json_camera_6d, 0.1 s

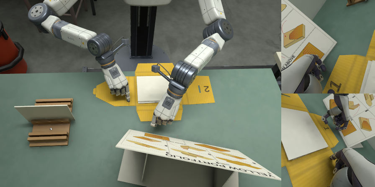R -84 -15 959, -3 52 86, 58 71 -41, 75, tips 14 -16 122, 15 105 124, 6 44 74, -10 40 67, -21 39 60. L 79 95 895, -1 48 88, 54 -74 41, 30, tips 16 -16 107, 16 -78 107, 6 -43 74, -10 -40 66, -21 -39 60. Camera 832, 3 -51 -86
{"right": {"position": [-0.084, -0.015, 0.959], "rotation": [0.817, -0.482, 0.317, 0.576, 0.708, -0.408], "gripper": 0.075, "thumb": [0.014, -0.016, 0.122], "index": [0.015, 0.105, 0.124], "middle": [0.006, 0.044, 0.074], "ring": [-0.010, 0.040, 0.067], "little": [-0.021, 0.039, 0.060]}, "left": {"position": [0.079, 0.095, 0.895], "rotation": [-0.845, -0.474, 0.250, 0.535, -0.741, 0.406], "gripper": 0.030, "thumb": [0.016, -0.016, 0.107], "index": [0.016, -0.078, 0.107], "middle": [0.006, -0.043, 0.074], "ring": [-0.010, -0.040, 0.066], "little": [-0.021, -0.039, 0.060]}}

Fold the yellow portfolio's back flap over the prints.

{"right": {"position": [-0.087, -0.005, 0.978], "rotation": [0.818, -0.483, 0.312, 0.574, 0.710, -0.407], "gripper": 0.060, "thumb": [0.017, -0.006, 0.125], "index": [0.016, 0.107, 0.123], "middle": [0.006, 0.044, 0.074], "ring": [-0.010, 0.040, 0.067], "little": [-0.021, 0.039, 0.060]}, "left": {"position": [0.077, 0.100, 0.895], "rotation": [-0.844, -0.475, 0.248, 0.536, -0.742, 0.403], "gripper": 0.030, "thumb": [0.016, -0.016, 0.107], "index": [0.016, -0.078, 0.107], "middle": [0.006, -0.043, 0.075], "ring": [-0.010, -0.040, 0.066], "little": [-0.021, -0.039, 0.060]}}
